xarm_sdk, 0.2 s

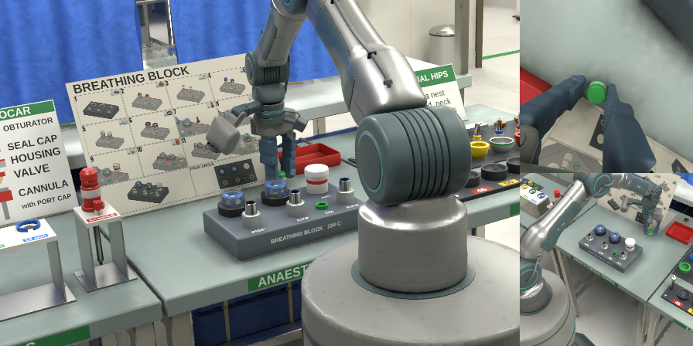R 704 -47 26, 0 0 -100, -44 90 0, 34. Base. Camera -941 559 673, 89 -31 -34, -35 -93 -6
arm.set_servo_cartesian([703.7, -46.9, 25.6, -179.8, -0.1, -154.1])
arm.set_gripper_position(321)
base.move(0.0, 0.0, 0.0)

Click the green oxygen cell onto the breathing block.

arm.set_servo_cartesian([703.7, -46.7, 25.6, -179.8, -0.1, -154.1])
arm.set_gripper_position(14)
base.move(-0.1, 0.0, 0.0)
